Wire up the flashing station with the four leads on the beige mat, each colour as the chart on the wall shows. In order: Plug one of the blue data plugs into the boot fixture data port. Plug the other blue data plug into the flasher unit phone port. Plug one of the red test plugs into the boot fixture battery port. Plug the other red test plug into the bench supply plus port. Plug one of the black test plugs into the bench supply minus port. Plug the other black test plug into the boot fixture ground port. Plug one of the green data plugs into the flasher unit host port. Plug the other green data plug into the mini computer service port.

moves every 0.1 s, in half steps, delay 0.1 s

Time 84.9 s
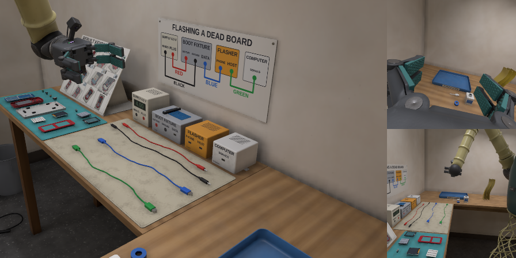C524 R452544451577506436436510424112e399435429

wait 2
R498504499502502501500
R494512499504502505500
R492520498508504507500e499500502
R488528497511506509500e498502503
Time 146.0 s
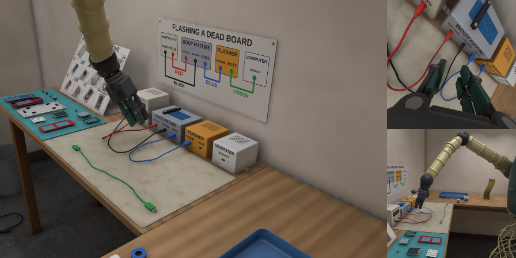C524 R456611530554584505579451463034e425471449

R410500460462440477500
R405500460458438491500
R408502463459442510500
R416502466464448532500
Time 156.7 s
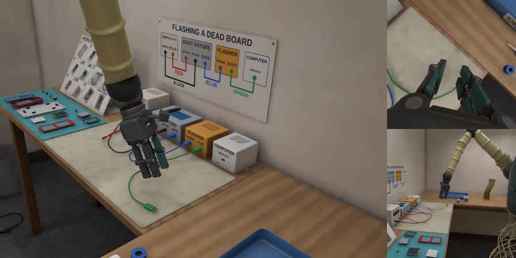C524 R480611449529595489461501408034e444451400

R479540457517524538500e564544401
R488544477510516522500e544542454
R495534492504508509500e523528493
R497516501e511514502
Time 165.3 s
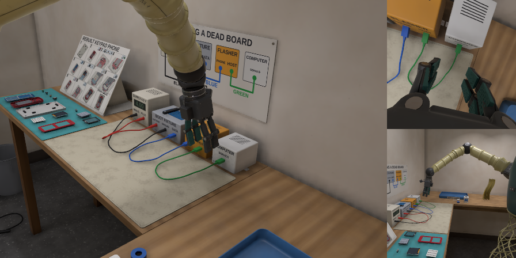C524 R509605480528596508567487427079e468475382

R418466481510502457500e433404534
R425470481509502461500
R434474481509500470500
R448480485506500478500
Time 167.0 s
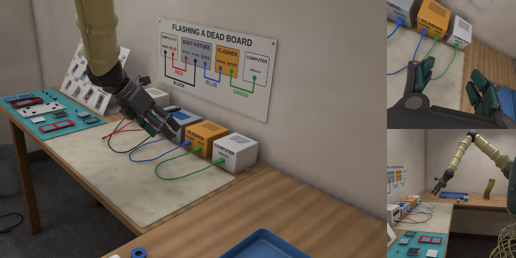C524 R485595474562576518558470424080e455457387

done
